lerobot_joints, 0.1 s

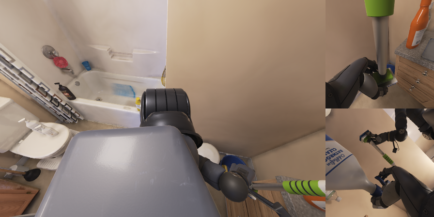R joints -21 53 3 130 -54 27 16, 446 -191 1136, 95 31 1, -31 95 0, 57, tips 16 11 124, 24 83 125, 8 83 125, -10 43 56, -22 42 51. L joints -3 12 -42 130 -30 -93 89, 408 80 959, 32 -32 -89, -71 -70 0, 48, tips 16 -15 124, 21 -78 126, 3 -77 125, -13 -77 122, -28 -89 109. Torso joints 815. Base. Head 86 52. Camera 52 76 1520, 5 61 -79, 100 -7 0
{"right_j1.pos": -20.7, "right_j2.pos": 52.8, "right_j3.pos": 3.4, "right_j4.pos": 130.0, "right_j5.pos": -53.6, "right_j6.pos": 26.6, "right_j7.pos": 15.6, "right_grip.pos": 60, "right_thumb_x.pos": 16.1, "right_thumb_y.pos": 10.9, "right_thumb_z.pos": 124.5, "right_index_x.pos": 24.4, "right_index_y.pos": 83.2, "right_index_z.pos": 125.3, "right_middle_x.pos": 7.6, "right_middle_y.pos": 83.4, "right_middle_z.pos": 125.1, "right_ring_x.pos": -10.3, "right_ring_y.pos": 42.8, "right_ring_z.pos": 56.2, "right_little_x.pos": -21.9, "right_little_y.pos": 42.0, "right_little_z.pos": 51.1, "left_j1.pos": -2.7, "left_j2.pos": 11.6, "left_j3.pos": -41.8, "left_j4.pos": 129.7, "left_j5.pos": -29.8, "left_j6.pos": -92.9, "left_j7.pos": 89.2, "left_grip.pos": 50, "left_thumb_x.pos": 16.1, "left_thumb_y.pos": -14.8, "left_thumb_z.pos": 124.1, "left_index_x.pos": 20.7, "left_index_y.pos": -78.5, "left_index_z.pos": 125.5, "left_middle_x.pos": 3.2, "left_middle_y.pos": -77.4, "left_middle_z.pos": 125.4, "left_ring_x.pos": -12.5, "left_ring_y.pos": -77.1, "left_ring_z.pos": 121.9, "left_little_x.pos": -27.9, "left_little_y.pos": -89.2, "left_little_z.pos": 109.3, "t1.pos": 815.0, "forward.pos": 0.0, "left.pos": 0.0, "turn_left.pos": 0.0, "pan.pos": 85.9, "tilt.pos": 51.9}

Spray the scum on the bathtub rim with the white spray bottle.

{"right_j1.pos": -19.8, "right_j2.pos": 53.3, "right_j3.pos": 2.7, "right_j4.pos": 129.5, "right_j5.pos": -53.7, "right_j6.pos": 26.4, "right_j7.pos": 16.0, "right_grip.pos": 44, "right_thumb_x.pos": 10.6, "right_thumb_y.pos": 20.9, "right_thumb_z.pos": 123.5, "right_index_x.pos": 23.5, "right_index_y.pos": 75.9, "right_index_z.pos": 125.3, "right_middle_x.pos": 7.7, "right_middle_y.pos": 82.3, "right_middle_z.pos": 124.9, "right_ring_x.pos": -10.6, "right_ring_y.pos": 42.4, "right_ring_z.pos": 55.7, "right_little_x.pos": -21.3, "right_little_y.pos": 41.4, "right_little_z.pos": 51.3, "left_j1.pos": -2.2, "left_j2.pos": 11.3, "left_j3.pos": -41.6, "left_j4.pos": 129.1, "left_j5.pos": -29.5, "left_j6.pos": -92.9, "left_j7.pos": 89.1, "left_grip.pos": 35, "left_thumb_x.pos": 18.7, "left_thumb_y.pos": -50.4, "left_thumb_z.pos": 113.5, "left_index_x.pos": 19.9, "left_index_y.pos": -57.1, "left_index_z.pos": 120.5, "left_middle_x.pos": 4.7, "left_middle_y.pos": -65.4, "left_middle_z.pos": 122.3, "left_ring_x.pos": -12.4, "left_ring_y.pos": -74.2, "left_ring_z.pos": 121.6, "left_little_x.pos": -27.8, "left_little_y.pos": -89.1, "left_little_z.pos": 109.4, "t1.pos": 815.3, "forward.pos": -11.5, "left.pos": -0.1, "turn_left.pos": 1.1, "pan.pos": 85.9, "tilt.pos": 51.9}
